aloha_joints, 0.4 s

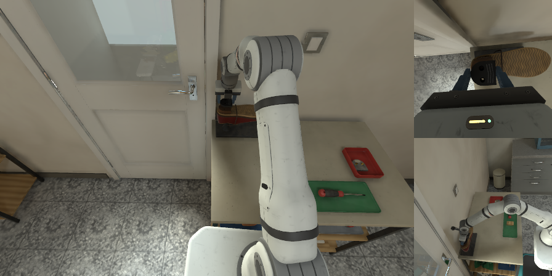R joints -11 45 81 -3 39 10, 740 124 213, 26 2 -97, 6 -100 0, 58. Torso joints 594. Base. Head 5 50. Camera 1 157 820, 63 5 -77, 8 -100 0
[-0.191, 0.794, 1.410, -0.055, 0.675, 0.168, 0.53, 0.594, 0.000, 0.000, 0.000, 0.081, 0.880]

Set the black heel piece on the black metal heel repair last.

[-0.196, 0.822, 1.382, -0.057, 0.668, 0.174, 0.45, 0.594, 0.000, 0.000, 0.000, 0.082, 0.877]
